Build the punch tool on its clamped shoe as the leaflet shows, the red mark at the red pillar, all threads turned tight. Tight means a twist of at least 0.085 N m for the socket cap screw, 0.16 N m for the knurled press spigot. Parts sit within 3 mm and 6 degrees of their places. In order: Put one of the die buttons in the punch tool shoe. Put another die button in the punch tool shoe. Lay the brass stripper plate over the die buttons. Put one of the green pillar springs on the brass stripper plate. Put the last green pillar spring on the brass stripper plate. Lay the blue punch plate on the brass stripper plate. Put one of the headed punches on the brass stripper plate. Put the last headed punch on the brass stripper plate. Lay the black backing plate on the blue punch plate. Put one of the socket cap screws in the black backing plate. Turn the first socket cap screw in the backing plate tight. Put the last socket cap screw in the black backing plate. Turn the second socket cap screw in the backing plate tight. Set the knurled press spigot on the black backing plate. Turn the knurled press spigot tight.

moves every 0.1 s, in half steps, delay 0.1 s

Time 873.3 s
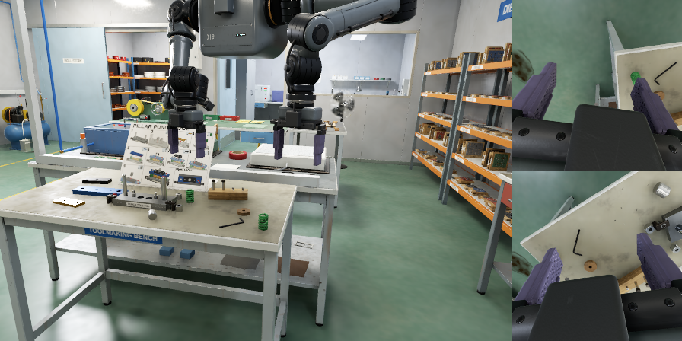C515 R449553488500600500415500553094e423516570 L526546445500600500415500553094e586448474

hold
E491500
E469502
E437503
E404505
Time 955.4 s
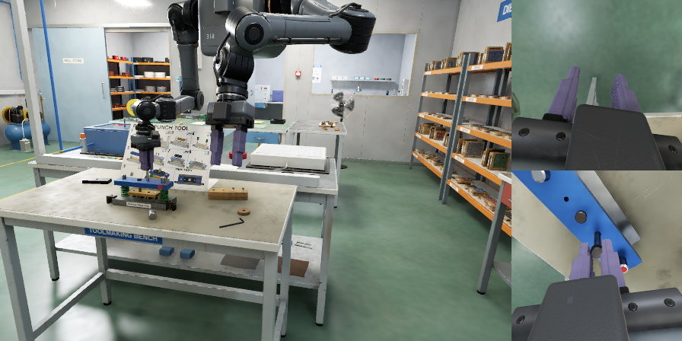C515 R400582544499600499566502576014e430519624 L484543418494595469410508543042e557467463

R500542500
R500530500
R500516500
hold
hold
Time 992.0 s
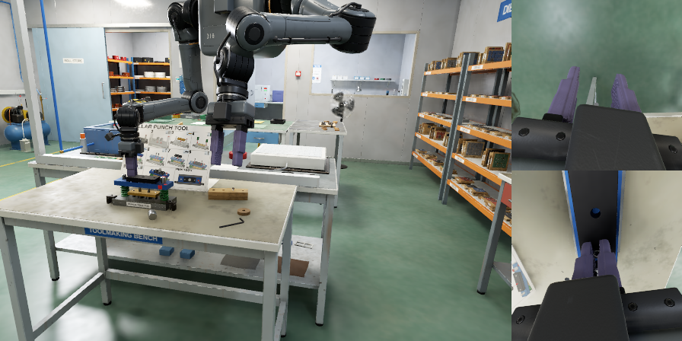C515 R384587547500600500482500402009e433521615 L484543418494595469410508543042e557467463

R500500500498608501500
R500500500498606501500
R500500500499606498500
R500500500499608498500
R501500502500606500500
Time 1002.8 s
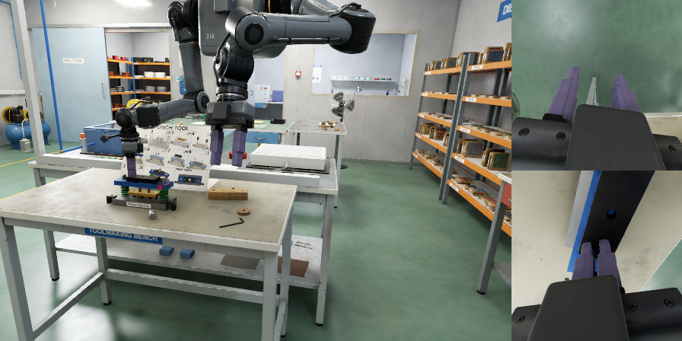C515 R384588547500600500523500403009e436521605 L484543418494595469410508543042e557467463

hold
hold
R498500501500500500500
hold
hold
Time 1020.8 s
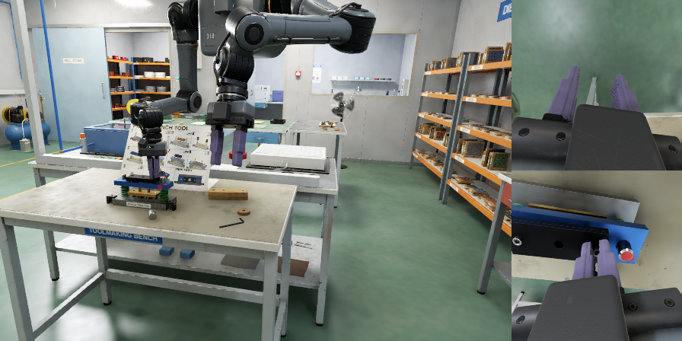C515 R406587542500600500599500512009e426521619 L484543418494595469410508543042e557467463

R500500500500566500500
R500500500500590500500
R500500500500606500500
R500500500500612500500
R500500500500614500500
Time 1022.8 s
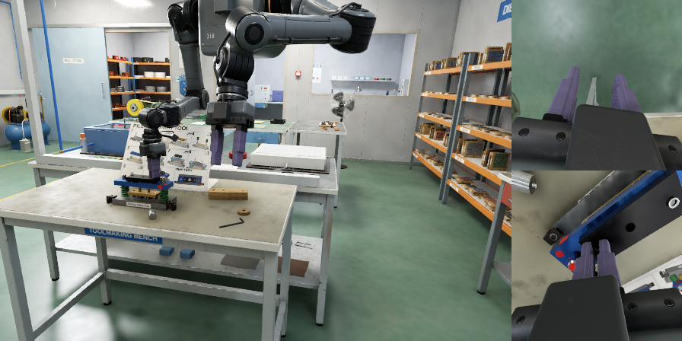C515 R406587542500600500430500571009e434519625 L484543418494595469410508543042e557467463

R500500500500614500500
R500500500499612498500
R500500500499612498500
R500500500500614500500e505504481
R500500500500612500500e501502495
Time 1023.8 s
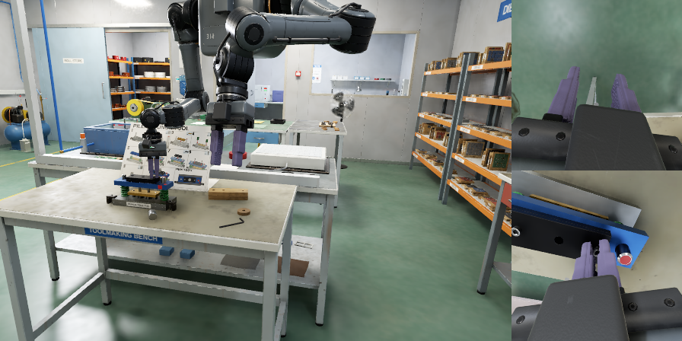C515 R406587542500600500599500515009e436521616 L484543418494595469410508543042e557467463

R500502500500614500500e506498499
R500502500500612500500e505500497
R500502500498610501500e510502489
R500502500498596501500
R500502500500576500510e513500483
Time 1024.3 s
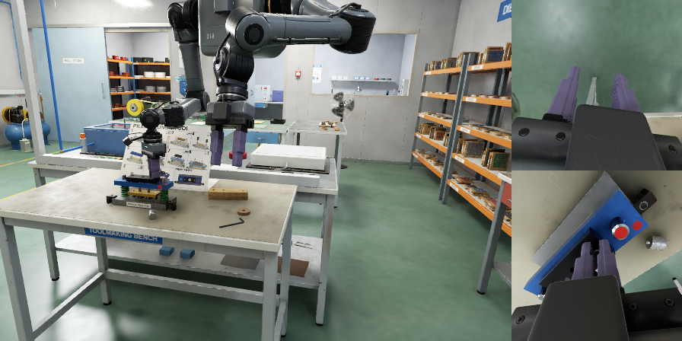C515 R406587542499600500561500420009e436521615 L484543418494595469410508543042e557467463

R500500500500544500509
R500500500500514500500
hold
hold
hold
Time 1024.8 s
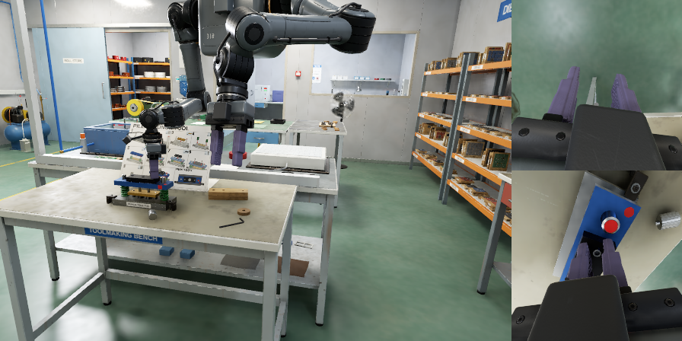C515 R407587542499600500536500407018e438521613 L484543418494595469410508543042e557467463

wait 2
R500500500500470500500
R500500500500436500500
R498500501500412500500
R500500500500398500500
R502500499500394500500
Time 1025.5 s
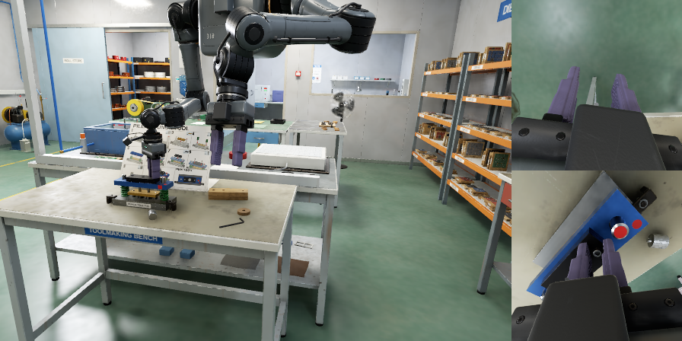C515 R406587542499600500579500438018e435520618 L484543418494595469410508543042e557467463

R502500499500392500500
R500498500500392500500
R500498500500392500500
R500498500500392500500
R500500500499392498500
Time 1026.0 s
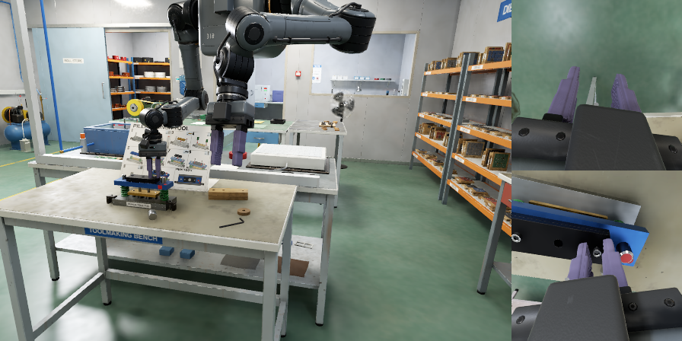C515 R406587542499600500596501527018e433519624 L484543418494595469410508543042e557467463

R500500500500392500500
R502500499500390500500
R500500500500390500500
R500500500502392499500
R500500500502392499500
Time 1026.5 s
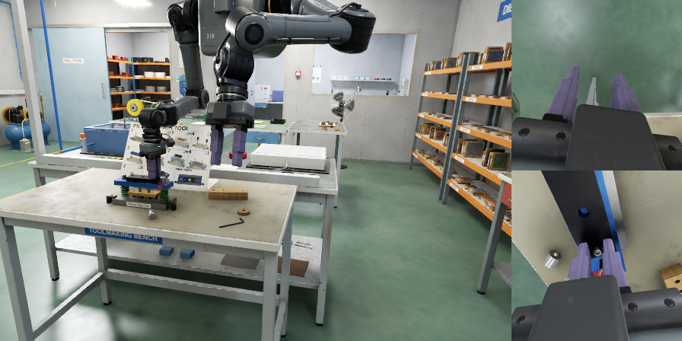C515 R407587542499600500523501597018e434518627 L484543418494595469410508543042e557467463

R500500500500392500500
R500500500500392500500
R500500500500392500500
R499500498500392500500
R500500500502392499500
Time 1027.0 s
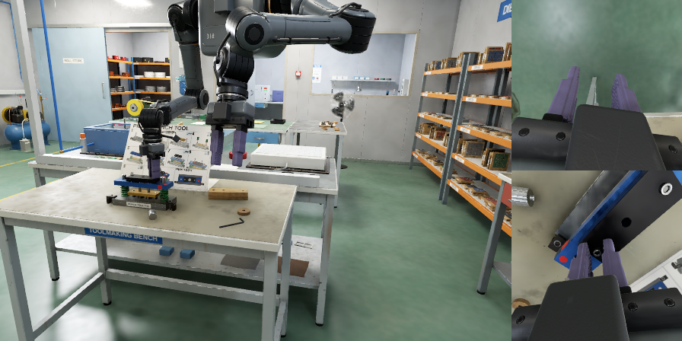C515 R406587542499600500427499568018e433518627 L484543418494595469410508543042e557467463

R500500500502390499500e495506480
R500500500500392500500
R500500500500392500500
R501500502502392499500
R502500499502392499500
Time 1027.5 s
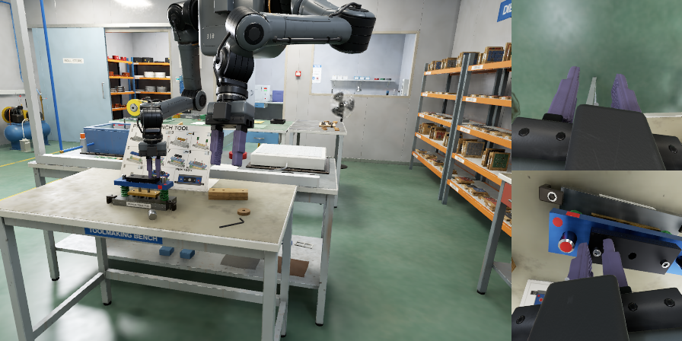C515 R406587542499600499405499470018e430519624 L484543418494595469410508543042e557467463

R500500500502392499500
R499500498500390500500e483504482
R500500500500390500500e490502492
R501500502501392502500e501500497
R502500499500392500500e503500501
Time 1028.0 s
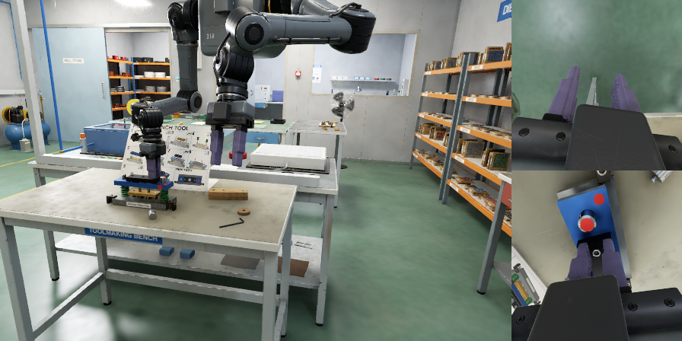C515 R406587542499600499480499402018e426521619 L484543418494595469410508543042e557467463

R500500500502392499500e503500501
R500500500500390500500e500500500
R500500500500390500500e497502499
R498500501501394502500e500500500
R500500500500408500500e501500502
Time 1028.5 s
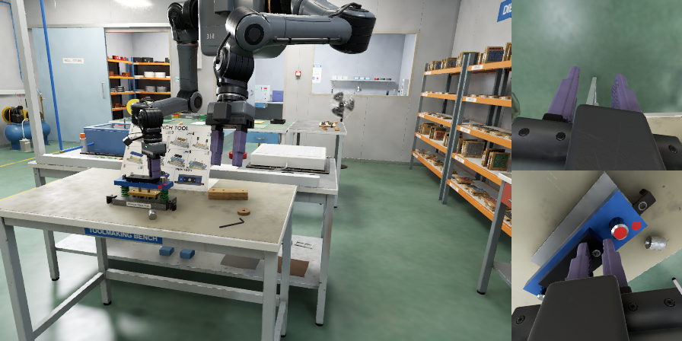C515 R407587542500600500575500434018e426521619 L484543418494595469410508543042e557467463

R500500500500426500483e501500502
R500500500500458500500
hold
hold
R500500500500500500500
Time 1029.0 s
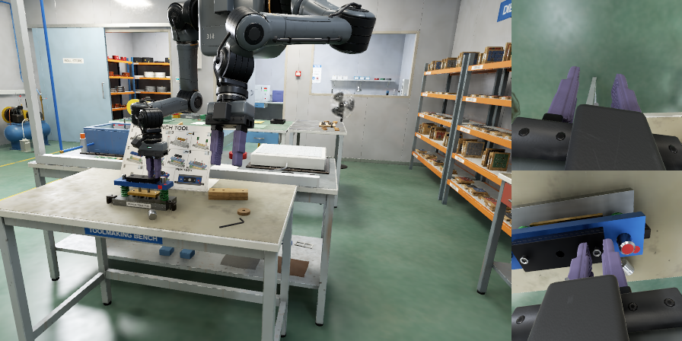C515 R407587542500600500598500483011e427521619 L484543418494595469410508543042e557467463

hold
hold
hold
R500500500500530500500
R500500500500564500500
R500500500500586500500
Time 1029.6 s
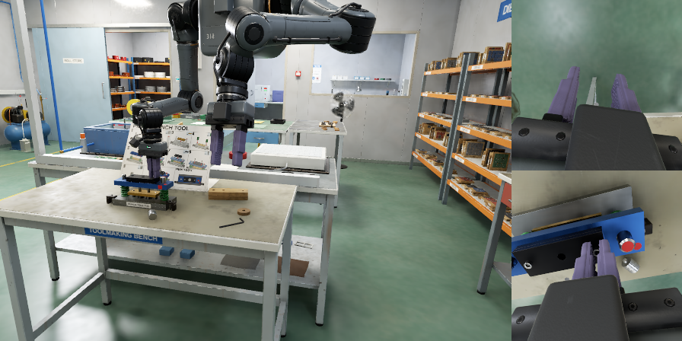C515 R406587542500600500594500467008e427521620 L484543418494595469410508543042e557467463

R500500500500602500500
R500500500500608500500
R500500500500610500500
R500500500500610500500
R500500500499608498500
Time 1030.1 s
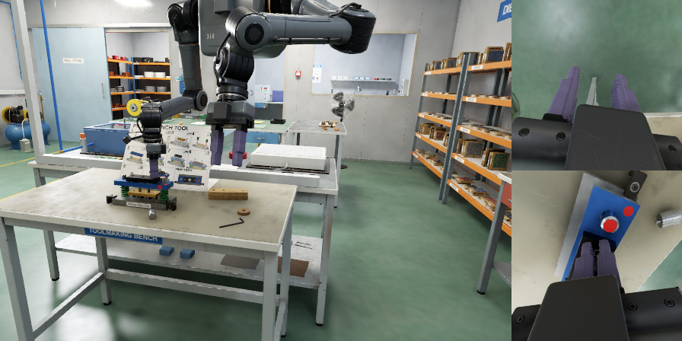C515 R406587542499600500523500403008e432519624 L484543418494595469410508543042e557467463

R500500500497608499500
R500500500500608500500
R500500500500608500500
R500500500500608500500
R500500500500608500500
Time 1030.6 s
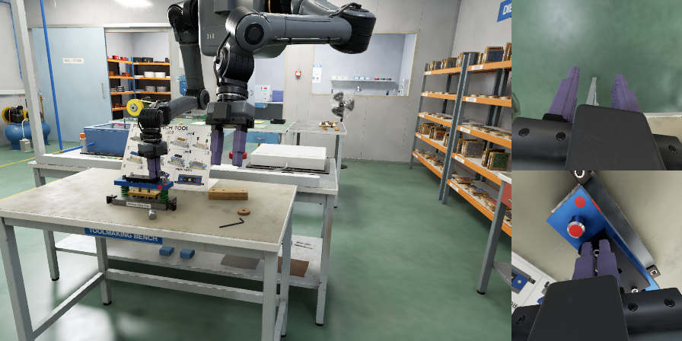C515 R406587542500600500427500431008e434518627 L484543418494595469410508543042e557467463

R500500500500608500500
R500500500500608500500
R500500500498608501500
R500500500498608501500
R500500500499608498500
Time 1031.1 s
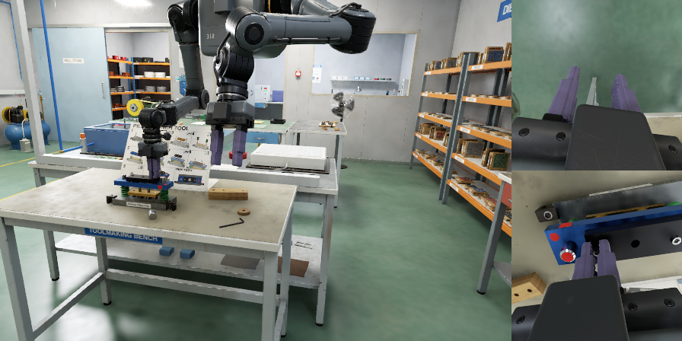C515 R406587542499600500404499529008e434518627 L484543418494595469410508543042e557467463

R500500500499608498500
R500500500500608500500e502506476
R500500500500608500500
R500500500500608500500
R500500500500608500500
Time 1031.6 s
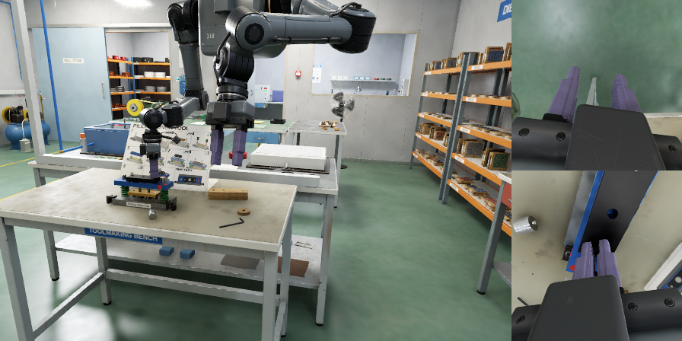C515 R407587542499600500478500598008e434519622 L484542418494595469410508543042e557467463

R500502500497610499500
R500502500497608499500e517502474
R500502500500608500500e504502486
R500502500500608500500e502500496
R500502500500608500500e503500498
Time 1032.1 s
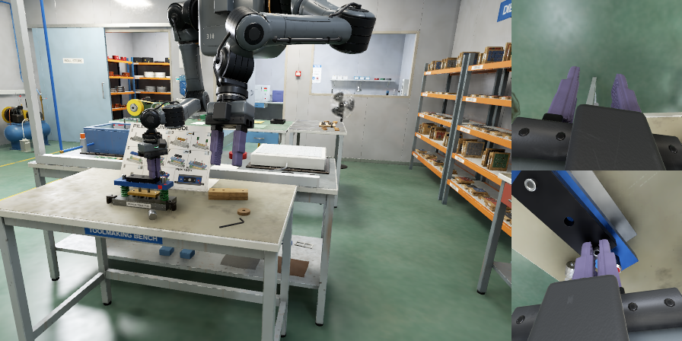C515 R406587542499600500581500559008e436521616 L484542418494595469410508543042e557467463

R500502500500608500500e503500501
R500502500500608500500e504500500
R500502500500608500500e504500500
R500502500498608501500e504502500
R500502500498608501500e507502496
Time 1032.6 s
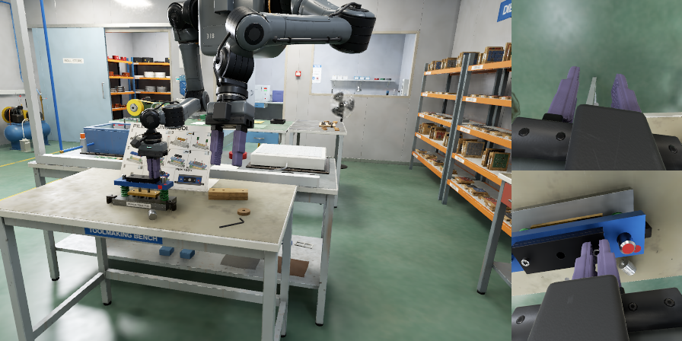C515 R406587542500600500595500469008e436520616 L484543418494595469410508543042e557467463

R500502500500606500500e509500488
R500502500500592500500e511500487
R500502500499572498510
R500502500499542498509
R500502500500514500500
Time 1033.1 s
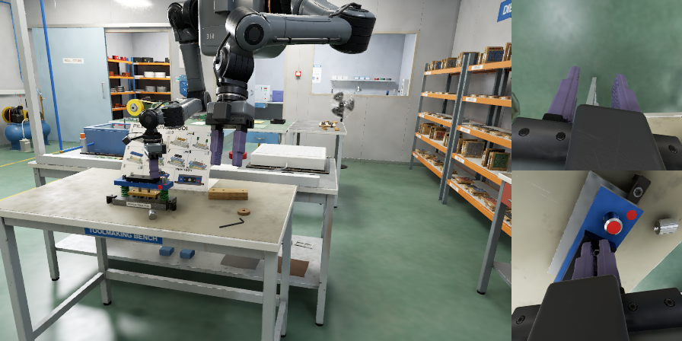C515 R406587542500600500540500408008e438521613 L484543418494595469410508543042e557467463

hold
R502500499
hold
hold
hold
R498500501500470500500
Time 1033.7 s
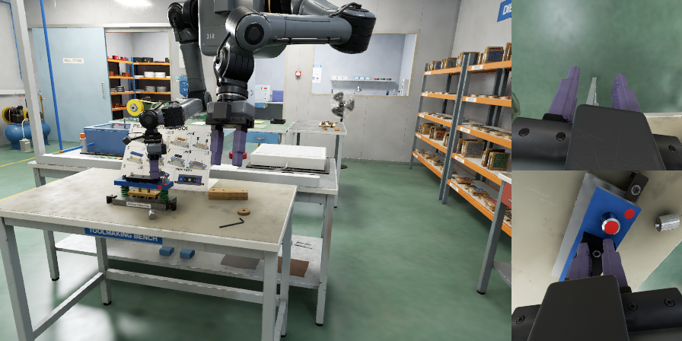C515 R407588542500600500538500407017e439521612 L484543418494595469410508543042e557467463

R500500500500436500500
R498500501500414500500
R500498500500400500500
R500498500500394500500
R500498500500392500500
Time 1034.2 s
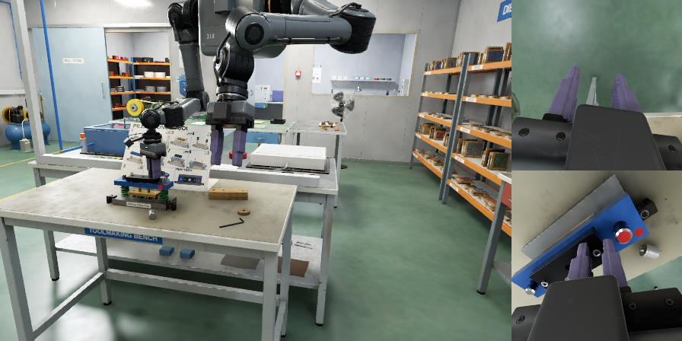C515 R407588542500600500585500447017e435520618 L484543418494595469410508543042e557467463

R500498500500394500500
R500500500500394500500
R500500500499394498500
R499498498499392498500
R500498500500392500500
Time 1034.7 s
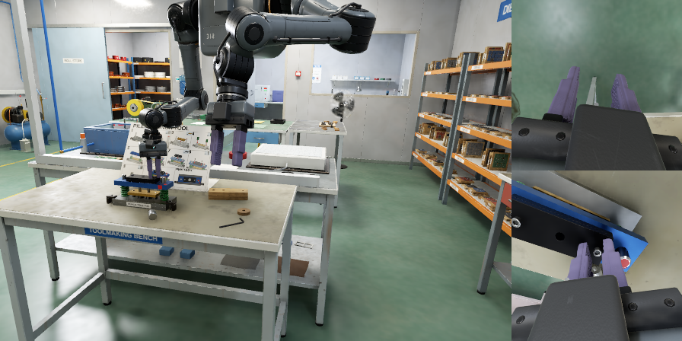C515 R406587542500600500589500546017e434519624 L484543418494595469410508543042e557467463

R500500500500394500500
R500500500500394500500
R500500500500394500500
R498500501500394500500
R500500500499392498500
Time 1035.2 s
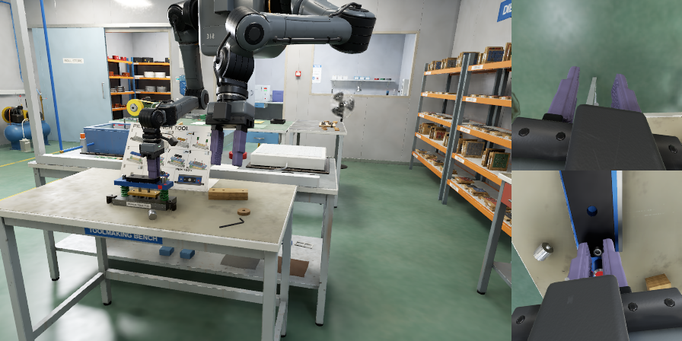C515 R406587542499600500504500600017e433518627 L484543418494595469410508543042e557467463

R502500499499392498500
R502500499500392500500
R500500500501394502500
R497500499503394501500e491506485
R500500500502392499500
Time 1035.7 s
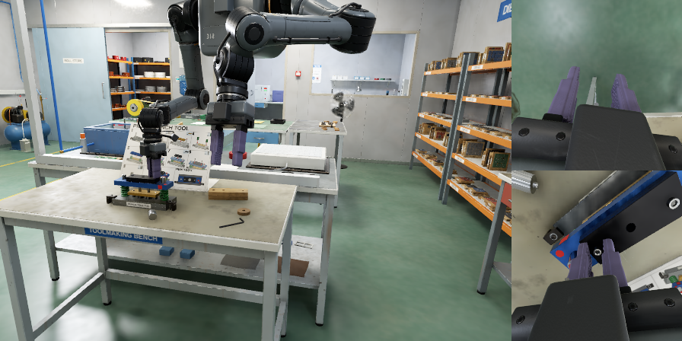C515 R406587542499600499416499554017e433518627 L484543418494595469410508543042e557467463

R500500500500392500500
R500500500500394500500
R500500500502394499500e487506475
R502500499502394499500
R500500500502394499500
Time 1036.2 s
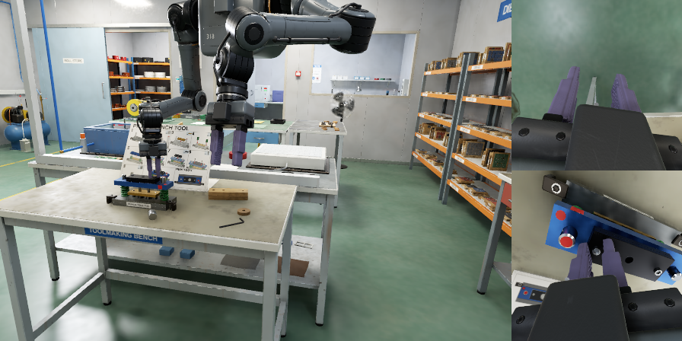C515 R406587542499600500411499455017e430520623 L484543418494595469410508543042e557467463

R500500500502394499500e484506481
R502500499500392500500e490502492
R500502500500392500500e499500498
R501502502500394500500e504500500
R500500500500394500500e502500499
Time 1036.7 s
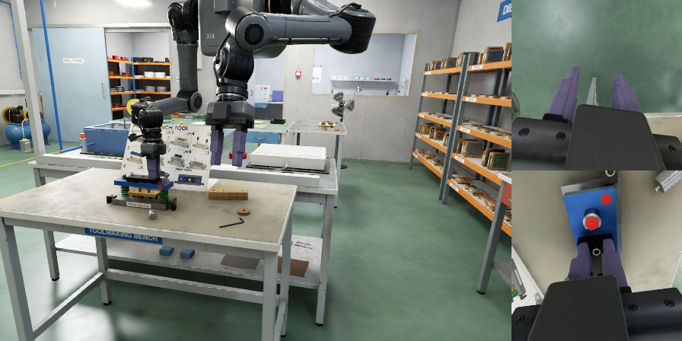C515 R406587542500600500504500400017e427521619 L484543418494595469410508543042e557467463

R500500500501392502500e496498498
R500500500501392502500e497498499
R500500500500394500500e500500500
R500500500500408500500e502500499
R500500500500428500483e500498500
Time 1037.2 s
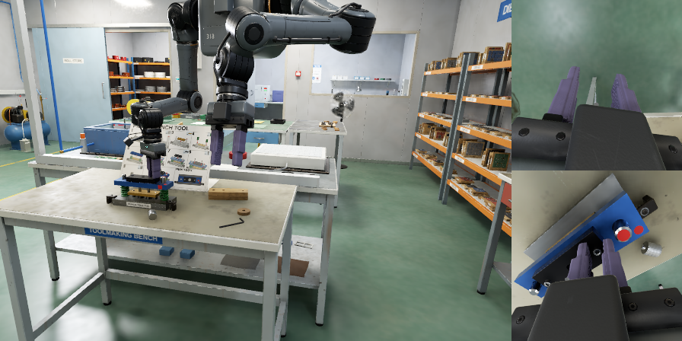C515 R406587542500600500582500443017e426521619 L484543418494595469410508543042e557467463

R500500500500458500500
R500500500
hold
hold
hold
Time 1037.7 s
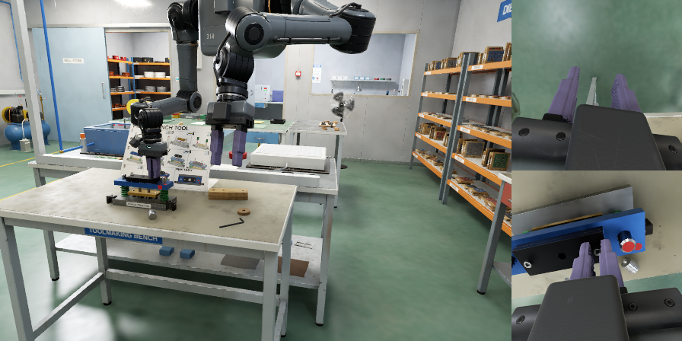C515 R406587542500600500597500475009e426521619 L484543418494595469410508543042e557467463

hold
hold
R500500500500532500500
R500500500500566500500
R500500500500588500500
R500500500500604500500
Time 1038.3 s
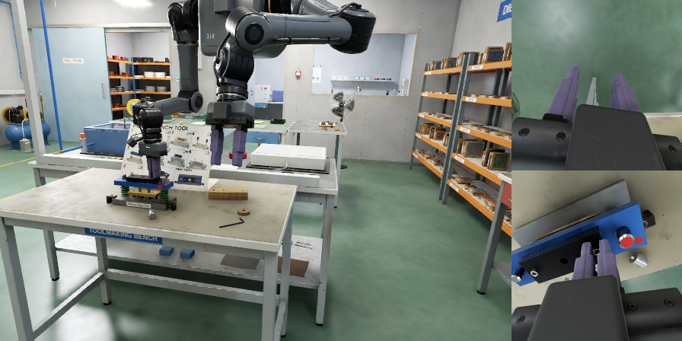C515 R406587542499600500583500444009e429520621 L484543418494595469410508543042e557467463

R500500500500612500500
R500500500499612498500
R500500500499612498500
R500500500500612500500
R500500500500612500500
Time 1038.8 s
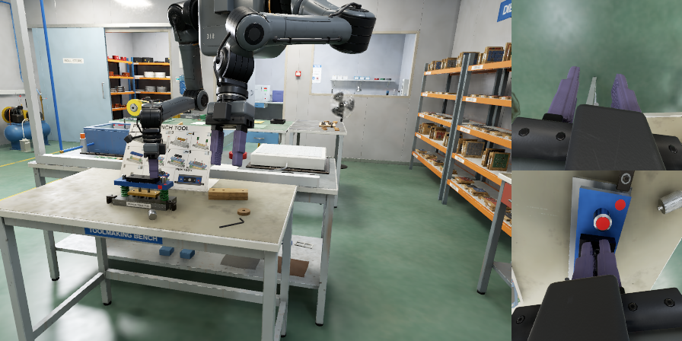C515 R406587542500600500501500400009e433519625 L484543418494595469410508543042e557467463

R500500500500612500500
R500500500500612500500
R499500498500612500500
R499500498500612500500
R499500498498612501500
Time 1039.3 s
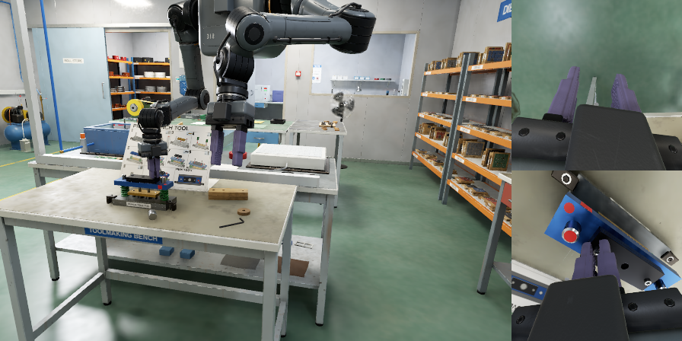C515 R406587542500600500412500452009e434518627 L484543418494595469410508543042e557467463

R499500498498612501500
R499500498498612501500
R499500498500610500500
R499500498499612498500
R499500498497612499500
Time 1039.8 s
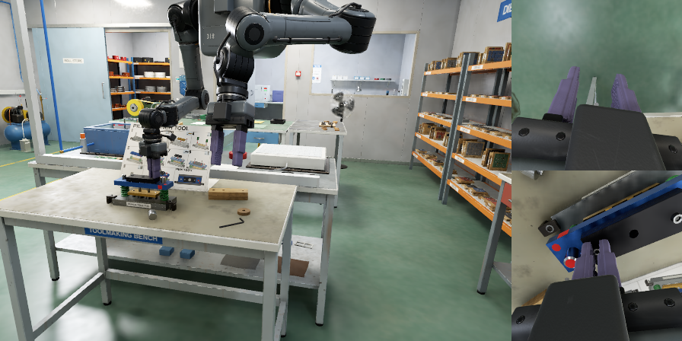C515 R407587542499600500417499556009e434519626 L484543418494595469410508543042e557467463

R499500498498612501500e502506476
R499500498500612500500
R497500499500612500500
R497500499498612501500
R497500499498612501500
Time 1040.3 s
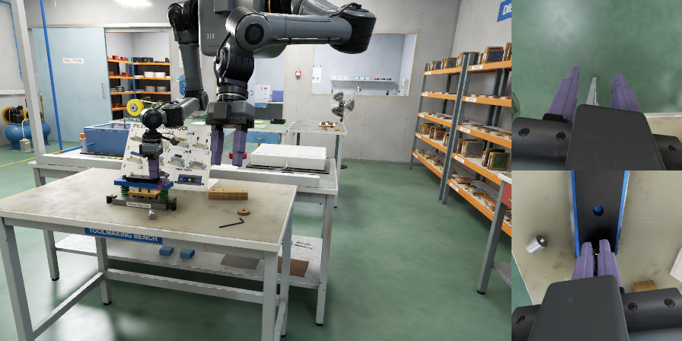C515 R407587542500600500511500599009e434520620 L484543418494595469410508543042e557467463

R497500499500612500500e512504481
R498500501500612500500e508500493
R498500501498612501500e506500499
R500500500500612500500e500502500
R500500500500612500500e500500500
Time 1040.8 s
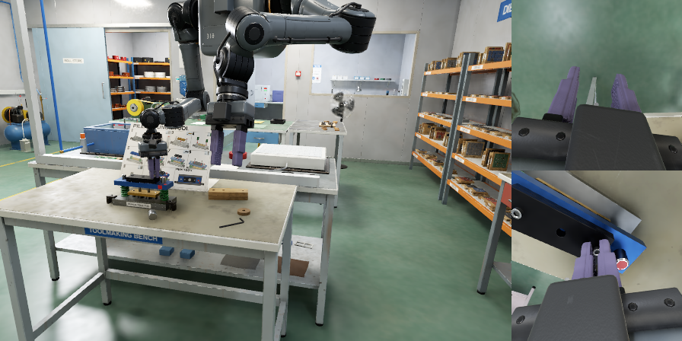C515 R406587542499600500596501527009e436521616 L484543418494595469410508543042e557467463

R499500498500614500500e503500501
R499500498500614500500e502502499
R498500501500610500500e504502495
R500500500500596500500e507502489
R500500500500578500510e506502490
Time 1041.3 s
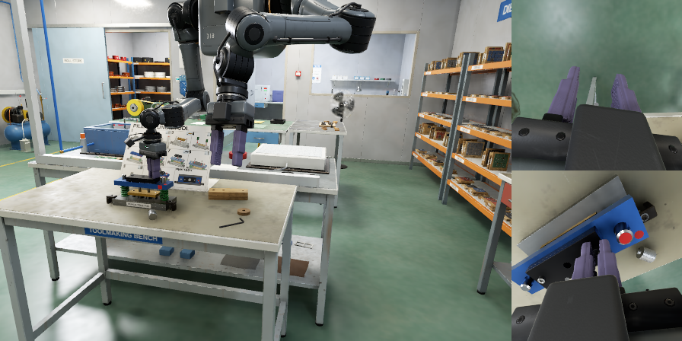C515 R406587542500600500577500436009e437520615 L484543418494595469410508543042e557467463

R500500500500544500508
R500500500500514500500
hold
hold
hold
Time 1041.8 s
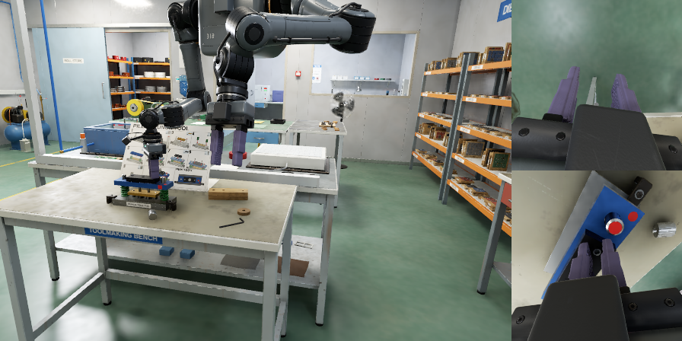C515 R406587542500600500549500413019e438521613 L484543418494595469410508543042e557467463

hold
hold
R500488500e460504514
R500474500e424504529
R497466502e418498530
R500468500e433494524
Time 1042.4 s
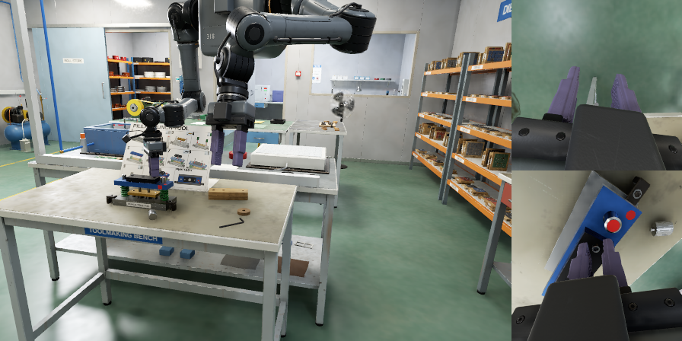C515 R406585542499600500549500413017e429521617 L484543418494595469410508543042e557467463

R502482499e463496512
Re489498504
hold
hold
R500500500500500500529
